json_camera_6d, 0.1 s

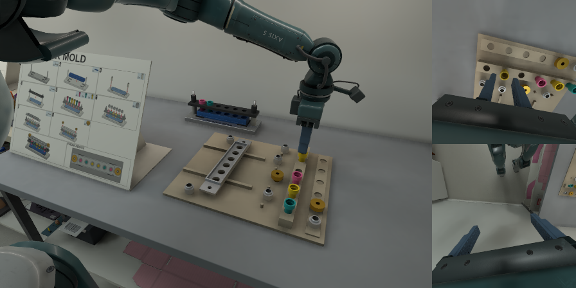R 61 6 -135, 0 84 54, 8 -54 84, 110. L 215 -1 640, 0 84 54, -40 49 -77, 34. Base. Camera 425, 0 -84 -54
{"right": {"position": [0.061, 0.006, -0.135], "rotation": [-0.997, -0.040, 0.071, 0.082, -0.539, 0.838], "gripper": 0.110}, "left": {"position": [0.215, -0.001, 0.640], "rotation": [0.915, 0.216, -0.341, -0.404, 0.492, -0.772], "gripper": 0.034}, "base": [0.000, 0.000, 0.000]}

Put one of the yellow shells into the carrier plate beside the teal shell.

{"right": {"position": [0.061, 0.006, -0.135], "rotation": [-0.997, -0.041, 0.071, 0.082, -0.539, 0.838], "gripper": 0.110}, "left": {"position": [0.216, -0.001, 0.638], "rotation": [0.915, 0.215, -0.342, -0.403, 0.491, -0.772], "gripper": 0.034}, "base": [0.000, 0.000, 0.000]}
